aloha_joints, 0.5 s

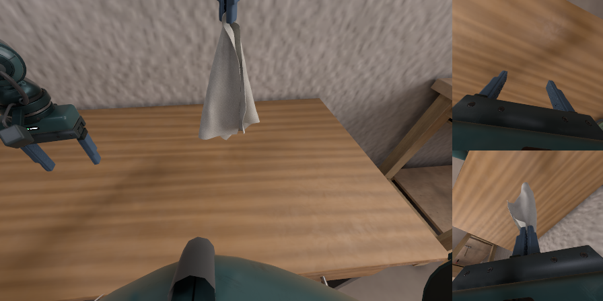R joints 126 14 -92 67 -70 104 -89, 502 -60 1228, 20 -1 -98, 58 81 11, 3. L joints 82 60 -70 108 -90 104 -126, 431 283 983, 0 0 -100, -9 100 0, 81. Torso joints 366. Base. Head -7 45. Camera 110 -10 1296, 70 -8 -70, -12 -99 0
[1.426, 1.041, -1.226, 1.893, -1.569, 1.807, -2.207, 0.74, 2.203, 0.245, -1.599, 1.163, -1.213, 1.808, -1.559, 0.03, 0.366, 0.000, 0.000, 0.000, -0.119, 0.781]

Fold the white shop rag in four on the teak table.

[1.425, 1.042, -1.225, 1.892, -1.569, 1.805, -2.209, 0.74, 2.198, 0.201, -1.591, 1.128, -1.215, 1.807, -1.592, 0.05, 0.366, 0.000, 0.000, 0.000, -0.119, 0.781]
